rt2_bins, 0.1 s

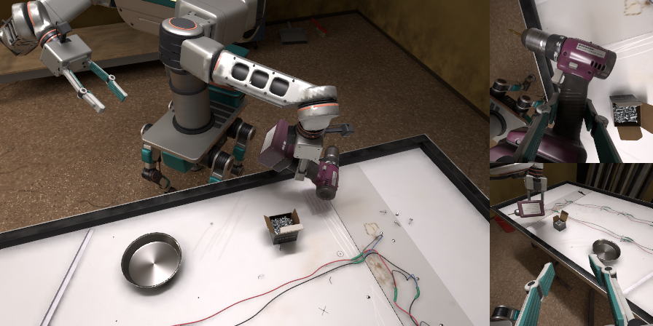R 535 138 302, 10 82 -57, 98 2 19, 66. L 381 620 145, -20 -9 -98, 92 32 -21, 43. Camera 1010 775 844, -60 -31 -74, -46 89 1

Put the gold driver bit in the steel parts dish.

0 128 128 128 128 128 128 137 124 131 127 130 128 114 196
